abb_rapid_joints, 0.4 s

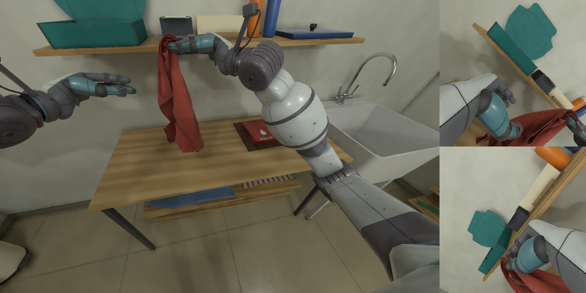R joints 73 35 -24 126 -141 52 -67, 732 -41 519, 30 95 1, 95 -30 1, 0, tips 21 45 155, 31 63 155, 6 64 155. L joints 75 60 -35 129 48 -42 117, 709 124 430, 31 -93 -21, -95 -32 3, 50, tips 22 -23 153, 30 -94 155, 6 -93 154. Torso joints 433. Base. Camera 217 -23 593, 71 -20 -68, -27 -96 0
T_ROB_R: MoveAbsJ [73.3,34.7,-23.7,125.5,-140.6,52.5,-67.3], vmax, fine, tool0;
T_ROB_R: g_MoveTo 0.0;
T_ROB_R: Set_thumb [21.2,44.9,154.9];
T_ROB_R: Set_index [31.1,63.0,155.0];
T_ROB_R: Set_middle [5.8,63.8,154.6];
T_ROB_L: MoveAbsJ [74.8,60.3,-35.3,128.6,48.2,-42.0,116.6], vmax, fine, tool0;
T_ROB_L: g_MoveTo 50.2;
T_ROB_L: Set_thumb [21.5,-22.9,153.3];
T_ROB_L: Set_index [29.9,-93.5,154.5];
T_ROB_L: Set_middle [6.0,-93.4,154.4];
Set_torso [433.3];
Set_base [0.0,0.0,0.0];

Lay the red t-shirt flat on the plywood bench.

T_ROB_R: MoveAbsJ [72.6,31.1,-23.9,128.8,-153.3,60.5,-61.4], vmax, fine, tool0;
T_ROB_R: Set_thumb [24.5,80.3,141.0];
T_ROB_R: Set_index [28.1,41.0,145.6];
T_ROB_R: Set_middle [6.6,54.6,149.8];
T_ROB_L: MoveAbsJ [80.2,54.3,-37.3,134.1,37.9,-63.5,124.3], vmax, fine, tool0;
T_ROB_L: g_MoveTo 50.0;
T_ROB_L: Set_thumb [21.6,-23.4,153.3];
T_ROB_L: Set_index [29.9,-93.7,154.5];
Set_base [-0.2,0.0,0.0];
